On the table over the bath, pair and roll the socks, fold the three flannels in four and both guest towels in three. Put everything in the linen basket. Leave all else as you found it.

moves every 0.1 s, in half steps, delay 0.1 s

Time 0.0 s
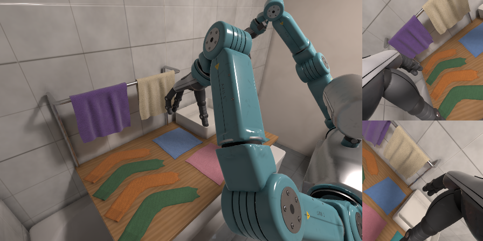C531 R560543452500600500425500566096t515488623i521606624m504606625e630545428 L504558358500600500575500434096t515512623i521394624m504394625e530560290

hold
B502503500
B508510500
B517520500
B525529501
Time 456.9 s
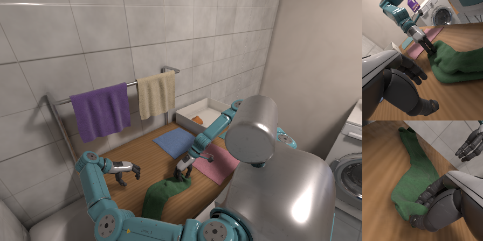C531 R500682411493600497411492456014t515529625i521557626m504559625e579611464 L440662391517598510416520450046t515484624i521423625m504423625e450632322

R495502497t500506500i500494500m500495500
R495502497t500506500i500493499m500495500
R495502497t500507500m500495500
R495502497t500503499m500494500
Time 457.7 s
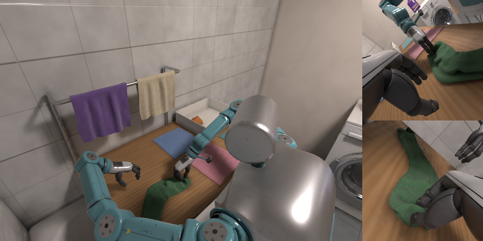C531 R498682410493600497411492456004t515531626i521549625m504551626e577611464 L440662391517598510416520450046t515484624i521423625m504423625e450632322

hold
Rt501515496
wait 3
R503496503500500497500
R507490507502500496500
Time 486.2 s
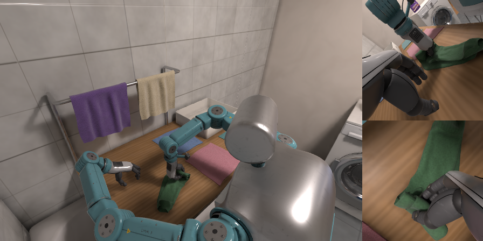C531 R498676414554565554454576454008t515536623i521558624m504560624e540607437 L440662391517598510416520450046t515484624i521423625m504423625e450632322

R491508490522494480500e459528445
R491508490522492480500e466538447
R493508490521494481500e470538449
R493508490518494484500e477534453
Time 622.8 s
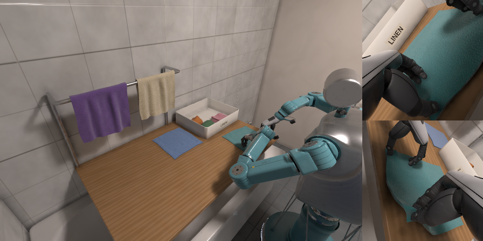C531 R639674493501600495401501511002t515534626i522551626m504551627e726626531 L604682470499600503535503407050t515486624i521420626m504421625e568659393

Li500501499
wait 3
Lt500495500i500505500m500504500
L500502503
L498502504i500505500m500504500
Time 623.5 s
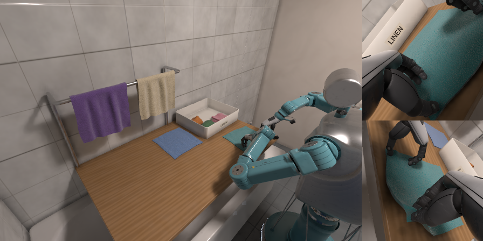C531 R639674493501600495401501511002t515534626i522551626m504551627e726626531 L604682470499600503535503407044t515484624i521424625m504424625e568659393

L497502505t500496500i500504500m500504500
L497502505t500496500i500504500m500504500
L497502505t500496500i500504500m500504500
L497502505t500496500i500504500m500504500
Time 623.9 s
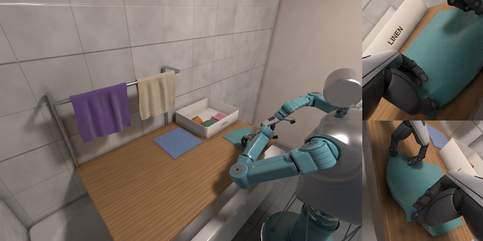C531 R639674493501600495401501511002t515534626i522551626m504551627e726626531 L604682471499600503535503406037t515481624i521429625m504429625e568659394

L498502504t500495500i500504500m500504500
L500502506t500495500i500504500m500504500
L498502507t500495500i500504500m500504500
L497502505t500495500i500504500m500504500
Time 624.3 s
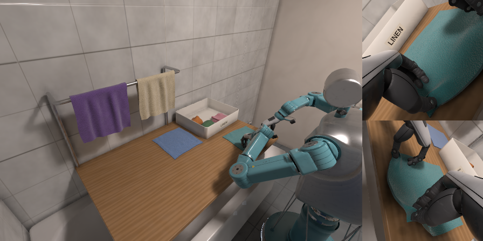C531 R639674493501600495401501511002t515534626i522551626m504551627e726626531 L604682472499600503535503407028t515476625i521434625m504434625e568659394

L497502505t500495500i500504500m500504501
L497502505t500495500i500504500m500504501
L497502505t500494500i500504500m500505500
L498502504t500494500i500505500m500506500
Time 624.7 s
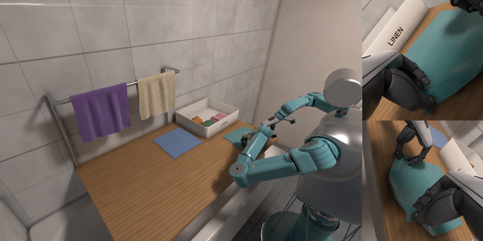C531 R639674493501600495401501511002t515534626i522551626m504551627e726626531 L603682473499600503535503407017t515471625i521438625m504439625e568659395

L498502504t500494500i500505500m500505500
L497504505t500494500i500505500m500505500
L497504505t500493500i500505500m500506500
Lt500492499i500505500m500505500
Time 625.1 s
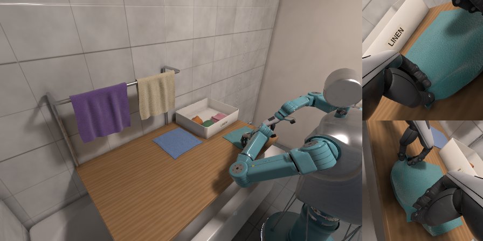C531 R639674493501600495401501511002t515534626i522551626m504551627e726626531 L603682474499600503535503407007t515467625i522444626m504445626e568659395

Li500506500m500506500
L500504500t500496499i500507499m500507499
Li499508498m500501499
Lt500489497i499505498m500503498
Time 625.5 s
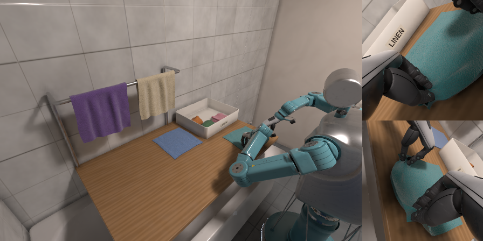C531 R639674493501600495401501511002t515534626i522551626m504551627e726626531 L602682475499600503535503407004t515468626i522448626m504449626e568659396

Lt501484496i499507498m501504498
Lt501483495i499507497m501506498
hold
Li499508497
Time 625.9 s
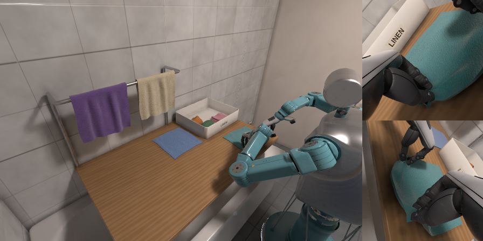C531 R639674493501600495401501511002t515534626i522551626m504551627e726626531 L603682475499600503535503407003t515466626i521448626m504448627e568659396

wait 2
L503502495497500500500
L509498489
L514490482497500497500
R500500500499500499500 L518482478497500497500
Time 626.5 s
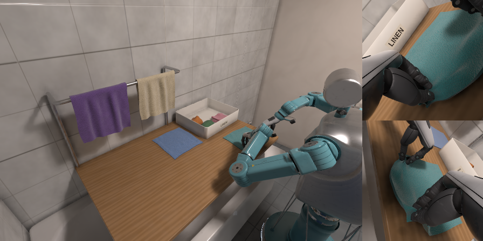C531 R639674493501600495401502511002t515534626i522551626m504551627e726626531 L604681473499600502535502406003t515466626i521448626m505448627e568659396

R499500501 L518476478497500497500
R499500501499500499500 L518472478495500497500
R497498505496500498500 L512466487492500494500
R494494508493500495500 L503462497491500492500e489468526
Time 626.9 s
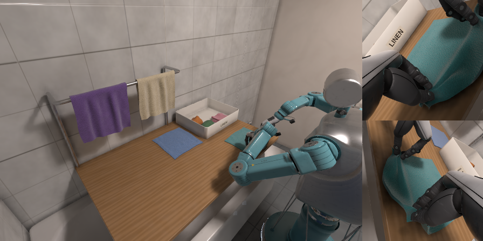C531 R639674494502600494401503510002t515534626i522551626m504551627e726625531 L608676468502600499535498407003t515466626i521448626m505448627e568657399

R492488515491500492500 L495466510489500491500e482454524
R487480522491500492500 L486470520488500489500e480448523
R483476526491500492500 L483472526488500489500e482450522
R481474527491500492500 L481474527489500491500m500505497e489460521
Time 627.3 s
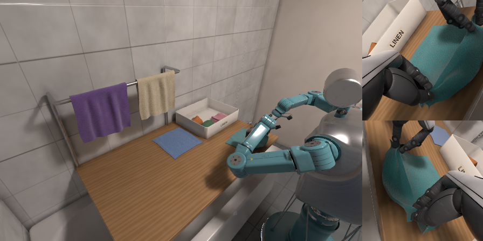C531 R637670497507599487401508510002t515534626i522551626m504551627e724623531 L606669471509599491535488407002t515466626i521448626m505449627e564647404

R483474529491500492500 L480478529491500492500
R483474529492500494500 L477480531492500494500
R481478530492500494500 L477486534491500492500
R480484534491500492500 L477490534491500492500
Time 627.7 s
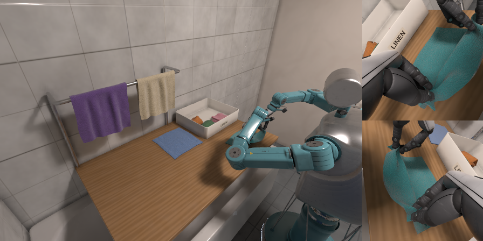C531 R633665503512597481401514509002t515534626i522551626m504551626e721620531 L602664477514598484534480408002t515466626i521449626m504449626e564642409

R478492536489500491500 L475494535491500492500
R478498536489500491500 L475500535489500491500
R478506536489500491500 L475506535488500489500
R478510536489500491500 L477510534489500491500
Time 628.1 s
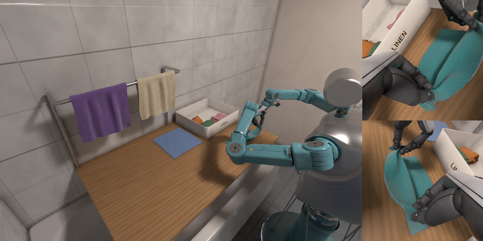C531 R629663510519594473403521508002t515534626i522551626m504551626e715620531 L597663484521595475532469410002t515466626i521449626m504449626e566640415

R480514534489500491500 L477514534489498491500
R478518533491502490500e462502494 L478518533491498492500
R481520530492500491500e465502494 L481518530492500494500
R484518525492500494500e469506493 L482518524492500494500
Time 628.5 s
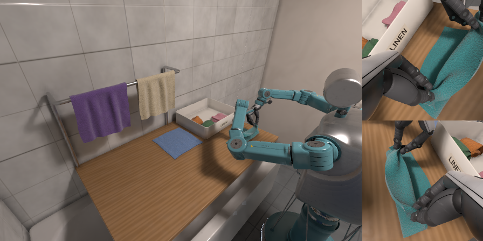C531 R625666517525590465405529506002t515534626i522551626m504551626e707621529 L593666491527591468530460414002t515466626i521449626m504449626e569638420

R489516518 L486516518495500494500
R491510514497500497500 L492510512497500497500
R495506507 L495506507
hold
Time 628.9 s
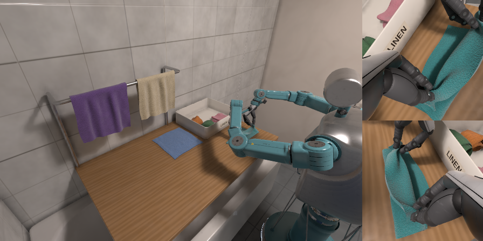C531 R623669521528588461405532504002t515534626i522551626m504551626e703623528 L590669495531588464529455415002t515466626i521449626m504449626e571638423

R501500501
hold
hold
hold
R499500499 L503498495
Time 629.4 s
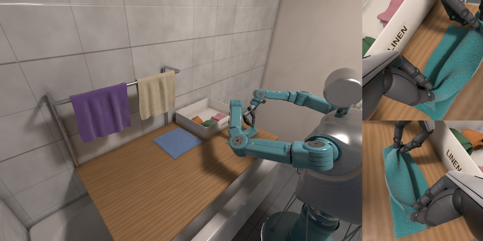C531 R623669521528588462405532504002t515534626i522551626m504551626e703623528 L590669495530588464529456415002t515466626i521449626m504449626e571638423

R497500497500498500500 L505496488503498500500
R497500494500494497500 L507494481505494503500
R496500493500494497500 L510494475505494503500
R492500491503494497500t501516495 L513494472505494503500
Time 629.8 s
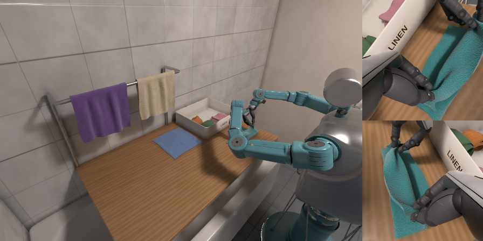C531 R622669520530588462406533502002t515534626i522551626m504551626e701623528 L591668492530590468532459415002t515466626i521449626m504449626e569639419

R492500491503492497500 L512496471508492503500
R492500491501492499500 L512498471508492503500
R491500490501492499500 L512500471505492503500
R491504490499492499500 L511504474499492501500
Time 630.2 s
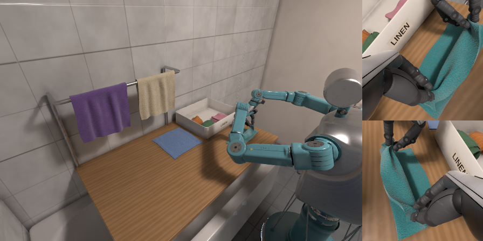C531 R621669518533588465406534498002t515534626i522551626m504551626e698622527 L594668486529592475538465414002t515466626i521449626m504449626e566642413

R489508491494492500500 L510510475494492500500
R491510492494494500500 L508514479494494500500
R491510492494494500500 L508514482496496498500
R493508495 L505512488496496498500
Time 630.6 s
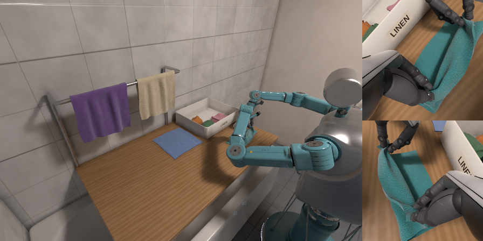C531 R619671516535587465407535492002t515533626i522551626m504551626e694624525 L596670481530592474542463417002t515466626i521449626m504449626e566644410

R495506497 L502508490
R497502497500498500500 L502504496
hold
hold
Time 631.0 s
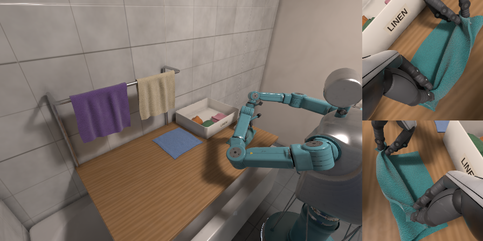C531 R618672516536586464407535489002t515533626i522551626m504551626e693624525 L597671479531591473543461419002t515466626i521449626m504449626e566645409

hold
R500502503497500497500 L497502503496500496500
R498504504495500494500 L494504503491500490500
R496506504492500491500 L491506505487500485500
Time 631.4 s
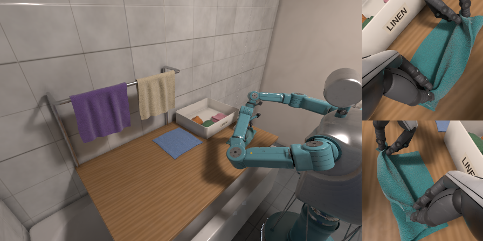C531 R618672516538585462407536489002t515533626i522551626m504551626e692625524 L596672480534589470542457420002t515466626i521449626m504449626e566645410

R496506504491500490500 L490506507484500482500e502490514
R497508505491500490500 L490508507481500479500e499482517
R497508505489500488500 L488508508480500478500e500478518
R497508505491500487500 L487508509480500478500e506484522
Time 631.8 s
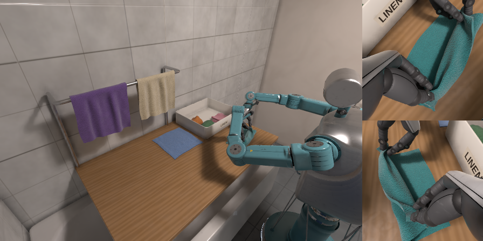C531 R617673517544578456411543486002t515533626i522550626m504551626e685625520 L594673481547578459534441427002t515466626i521449626m504449625e567642414

R496508504491500487500 L488508508481500479500e510490523
R496508504491500490500 L490510507483500481500e509488522
R496506504492500491500 L491508505485500484500e506482522
R497504503493500493500 L493506504489500488500e506486516
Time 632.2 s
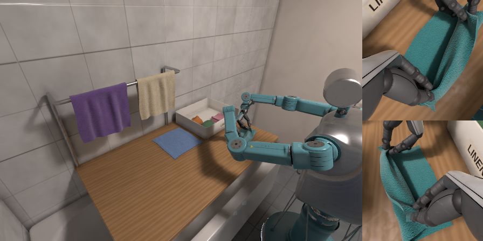C531 R617675518550571451414549483002t515533626i522550626m504551626e675625514 L593674482557564449524427436002t515466626i521449626m504449625e569639419

L494504503492500491500
R500500500500498497500
hold
R500500500499500499500
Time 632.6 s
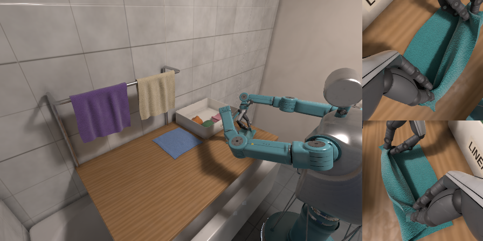C531 R616675518552569450416550481002t515533626i522550626m504550626e670624509 L592674482560560447521424438002t515466626i521449626m504449625e570638421

hold
hold
hold
hold
R499498501503500503500t501514496i499495498m500497498 L497498503501500501500t501486496i499505498m500502499
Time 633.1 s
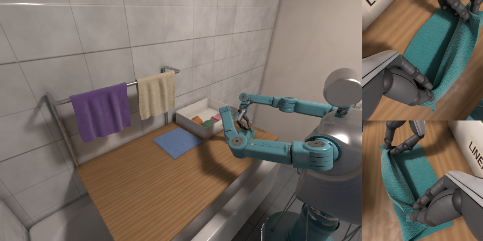C531 R616675518552569449416550481002t515533626i522550626m504550626e669624508 L592674482560560447522424438002t515466626i521449626m504449625e570638421

R497496503505500506500t500505497i500505500m500506499 L494496505504500504500t501495498i500496500m500494500
R498494504507500507500t500495499i500515501m500514500 L494494505505500506500t500506499i500483501m500485500
R497492503507500507500t500491499i500519500m500517500 L494492505505500506500t500510499i500482501m500485500
R496492504507500507500t500490500i500518499m500513500 L494492505505500506500t500511500i500486499m500488500
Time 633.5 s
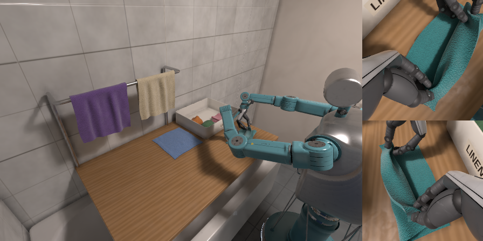C531 R616674518549573453413547483018t515529625i521561627m504563626e675624514 L591673483557564449524427436019t515470625i521435627m504436625e569637420

R497494503505500506500t500494500i500508499 L494494505505500506500i500495499
Rt500498500m500502500 Lt500502500
Li500501500
R499500501
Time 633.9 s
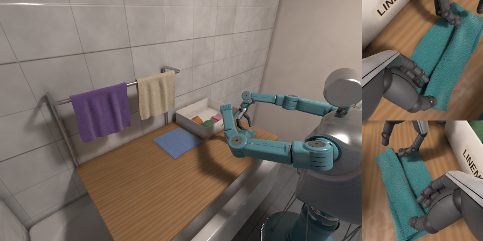C531 R615673519547576455412545485031t515524625i521570626m504570625e678624516 L590673484556567451526430434031t515476625i521430626m504430625e569636420

hold
hold
R498494504504500504500 L496494504504500504500
R494488508508500509500 L488488508511502509500
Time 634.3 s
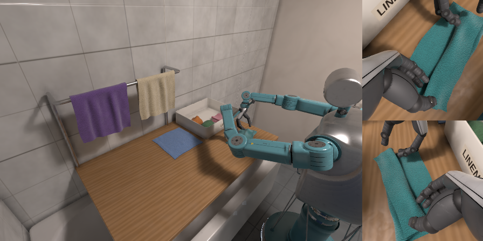C531 R615673519546577455412544485031t515524625i521570626m504570626e678624516 L589672484555568451527431433030t515476625i521431626m504430625e568636420

R494480514512500513500 L482482510516504512500
R495476515513500515500 L477478510520504517500
R496476517515500519500 L477476507522504518500
R498476515516500521500e545484529 L480476505523506520500
